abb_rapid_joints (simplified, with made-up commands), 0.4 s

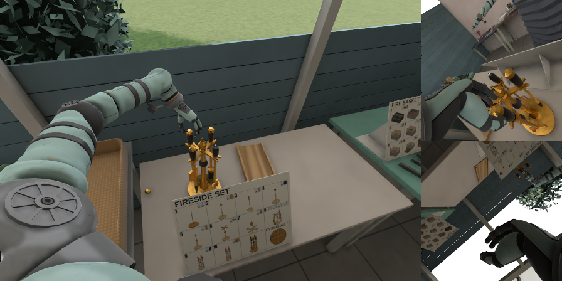R joints -15 65 4 109 -23 13 -12, 460 -438 438, 97 -26 -2, 26 96 -5, 16, tips 13 25 105, 20 54 105, 6 53 105. L joints 48 64 -47 57 144 -92 -58, 496 409 336, 0 0 -100, -21 98 0, 34, tips 13 -16 104, 20 -62 106, 5 -62 105. Torso joints 410. Base. Head 32 44. Camera 65 44 830, 61 38 -69, 53 -85 0
T_ROB_R: MoveAbsJ [-15.3,65.1,3.5,108.9,-22.5,12.6,-12.4], v10, fine, tool0;
T_ROB_R: g_MoveTo 15.8;
T_ROB_R: Set_thumb [12.8,25.2,104.6];
T_ROB_R: Set_index [19.8,54.0,105.4];
T_ROB_R: Set_middle [5.7,53.4,105.2];
T_ROB_L: MoveAbsJ [48.5,64.1,-47.4,56.9,144.4,-92.3,-58.3], v10, fine, tool0;
T_ROB_L: g_MoveTo 34.1;
T_ROB_L: Set_thumb [12.8,-15.6,104.4];
T_ROB_L: Set_index [20.2,-62.2,105.6];
T_ROB_L: Set_middle [4.9,-62.4,105.4];
Set_torso [410.2];
Set_base [0.0,0.0,0.0];
Set_head [32.0,43.5];

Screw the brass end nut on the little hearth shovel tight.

T_ROB_R: g_MoveTo 15.7;
T_ROB_R: Set_thumb [12.5,25.2,104.8];
T_ROB_R: Set_middle [5.6,53.7,105.2];
T_ROB_L: MoveAbsJ [49.2,63.3,-47.5,55.1,144.8,-93.8,-59.0], v20, fine, tool0;
T_ROB_L: g_MoveTo 21.8;
T_ROB_L: Set_thumb [12.9,-19.4,104.5];
T_ROB_L: Set_index [20.2,-52.9,105.6];
T_ROB_L: Set_middle [5.4,-55.2,105.4];
Set_head [31.9,43.5];
